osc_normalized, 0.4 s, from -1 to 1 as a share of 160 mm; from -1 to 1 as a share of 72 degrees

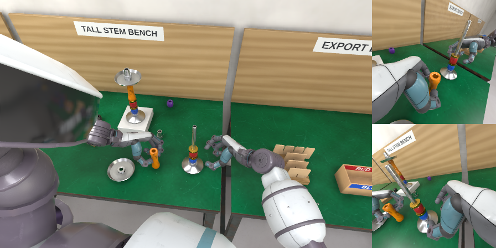R 624 -76 72, -28 71 -64, 93 37 0, 37, tips 22 18 143, 22 98 144, 9 54 93. L 542 113 48, -16 -62 -77, -97 25 0, 11, tips 24 -35 133, 26 -79 135, 9 -54 93. Base. Camera 56 -215 865, 64 26 -73, 39 -92 1

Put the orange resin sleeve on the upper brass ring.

[0.000, 0.000, 0.000, 0.000, 0.000, 0.000, 0.37, 0.000, 0.000, 0.000, 0.000, 0.000, 0.000, 0.000, 0.000, 0.000, 0.000, 0.000, 0.000, 0.000, 0.000, 0.000, 1.00, 0.001, -0.013, -0.011, 0.005, 0.027, -0.010, 0.000, 0.007, -0.024, 0.000, 0.000, 0.000]
